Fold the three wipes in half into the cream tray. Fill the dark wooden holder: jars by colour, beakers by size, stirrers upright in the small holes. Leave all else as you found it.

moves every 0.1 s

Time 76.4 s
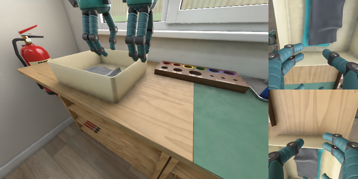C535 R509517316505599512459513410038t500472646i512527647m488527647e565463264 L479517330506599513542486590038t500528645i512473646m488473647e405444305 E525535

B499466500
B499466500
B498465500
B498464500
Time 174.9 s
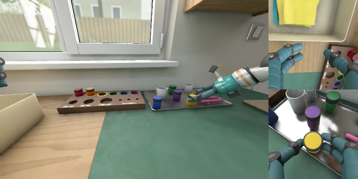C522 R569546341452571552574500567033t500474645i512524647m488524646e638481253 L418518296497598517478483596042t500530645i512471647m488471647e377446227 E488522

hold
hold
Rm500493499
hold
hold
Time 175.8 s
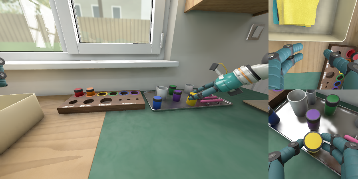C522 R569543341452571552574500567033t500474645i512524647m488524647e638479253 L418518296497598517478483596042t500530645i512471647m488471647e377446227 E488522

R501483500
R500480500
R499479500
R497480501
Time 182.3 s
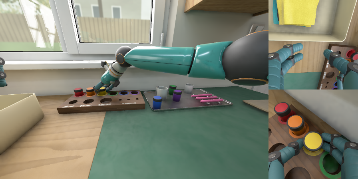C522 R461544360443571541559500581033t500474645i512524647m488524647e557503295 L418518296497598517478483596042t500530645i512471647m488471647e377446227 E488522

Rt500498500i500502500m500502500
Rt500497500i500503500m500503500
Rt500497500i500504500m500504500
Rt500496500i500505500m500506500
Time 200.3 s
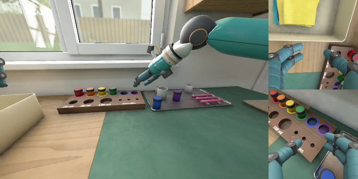C522 R512530343449570550570500571045t500468646i512530646m488530647e608498283 L418518296497598517478483596042t500530645i512471647m488471647e377446227 E488522

R534504486499504500500
R530506487499503499500e526491481
R523506490e520491485
R517506493499501500500e514495488
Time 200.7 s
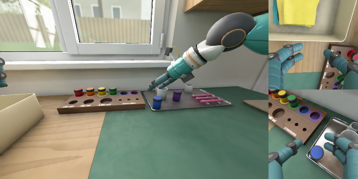C522 R525532338452571552573500568045t500468646i512530646m488530647e620495274 L418518296497598517478483596042t500530645i512471647m488471647e377446227 E488522

R511505495e509498492
R506503497500501500500e505498495
hold
R501500500
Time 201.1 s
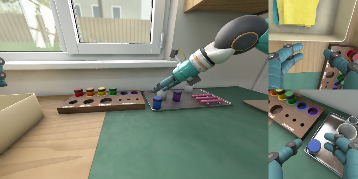C522 R528533336453571553574500567045t500468646i512530646m488530647e622494272 L418518296497598517478482596042t500530645i512471647m488471647e377446227 E488522

hold
hold
R500501500
R500503500
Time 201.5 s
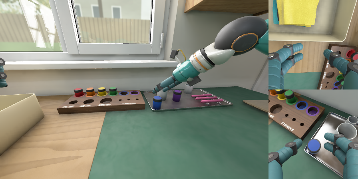C522 R529534336453571552574500567045t500468646i512530646m488530647e623494272 L418518296497598517478483596042t500530645i512471647m488471647e377446227 E488522

R499506501
R499509501
R500511501
R500512500
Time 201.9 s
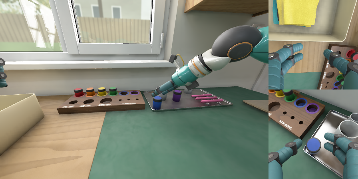C522 R528538336453571552574500567045t500468646i512530646m488530647e622497271 L418518296497598517478483596042t500530645i512471647m488471647e377446227 E488522

R500512500
R500512500
R500512500
R499511500
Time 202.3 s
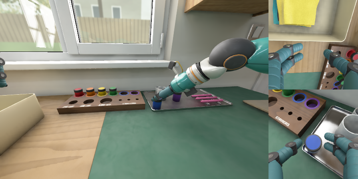C522 R528543336453571552574500567045t500468646i512530646m488530647e622500270 L418518296497598517478483596042t500530645i512471647m488471647e377446227 E488522

R500510500
R500509500
R500506500
R500503500
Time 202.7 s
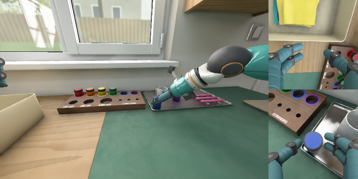C522 R528546336453571552574500567045t500468646i512530646m488530647e621502270 L418518296497598517478483596042t500530645i512471647m488471647e377446227 E488522

hold
R500501500
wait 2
Rt500505500i500496500m500496500
Rm500495500
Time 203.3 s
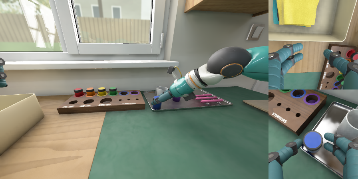C522 R528547336453571552574500567041t500470646i512529646m488529647e621502269 L418518296497598517478483596042t500530645i512471647m488471647e377446227 E488522

Rt500505500i500496500m500495500
Rt500505500i500496500m500495500
Rt500505500i500496500m500495500
Rt500501500i500496500m500499500
Rt500503499i500499500m500498499
Rt500506498i500497499m500496499
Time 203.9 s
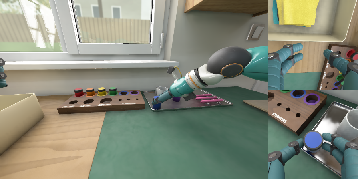C522 R528547336453571552574500567034t500474646i512525647m488525647e621502270 L418518296497598517478483596042t500530645i512471647m488471647e377446227 E488522

Rt500510497i500495499m500493498
Rt500510497i500494498
Ri500493498m500492498
hold
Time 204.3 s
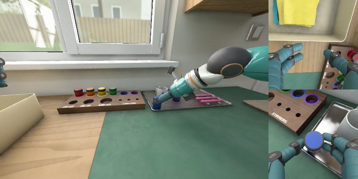C522 R528547336453571552574500567032t500476645i512525646m488525647e621502270 L418518296497598517478483596042t500530645i512471647m488471647e377446227 E488522

hold
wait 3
R500498500
R500495500
R500491500
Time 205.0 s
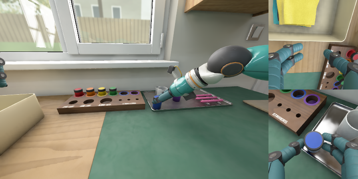C522 R528546336453571552574500567032t500476645i512525646m488524647e621502270 L418518296497598517478483596042t500530645i512471647m488471647e377446227 E488522

R500488500
R500484501
R499481501
R496480503500499500500e499487508
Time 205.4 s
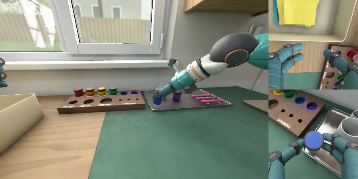C522 R528540337453571552574500567032t500476645i512525646m488524647e621498271 L418518296497598517478483596042t500530645i512471647m488471647e377446227 E488522

R492480505500498500500
R486484508500497500500
R480487512500497500500
R474493515500495500500
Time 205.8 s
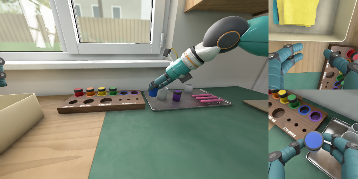C522 R522532340451571550572500570032t500476645i512525646m488524647e617495277 L418518296497598517478482596042t500530645i512471647m488471647e376446227 E488522

R470496517500494500500
R467500519500493500500
R467503521501493500500
R468505522501494500500
